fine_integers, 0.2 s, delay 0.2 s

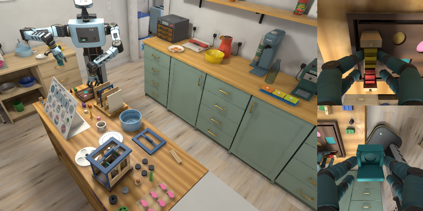R 376 -232 283, -14 21 -97, -84 -54 0, 37, tips 19 -26 131, 19 27 132, -19 38 131, -19 -38 131. L 496 -1 60, -10 -10 -99, 54 -84 3, 13, tips 19 15 131, 19 -14 131, -19 -25 131, -19 25 131. Base. Camera 2093 180 1100, -75 20 -63, 23 97 4
37612,-23238,28332,-26367,14333,3473,3705,1857,-2605,13138,1857,2720,13192,-1857,3762,13114,-1857,-3759,13114,49571,-133,6030,29423,8591,-1879,1306,1856,1477,13127,1857,-1449,13129,-1857,-2490,13064,-1857,2494,13063,0,0,0

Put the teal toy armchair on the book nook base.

37606,-23229,28343,-26360,14329,3475,2223,1857,-1816,12955,1857,1455,12891,-1857,3842,13107,-1857,-3841,13108,49677,-86,5867,29315,8564,-2256,993,1856,1474,13126,1857,-1400,13178,-1857,-2495,13058,-1857,2501,13057,2,4,-3
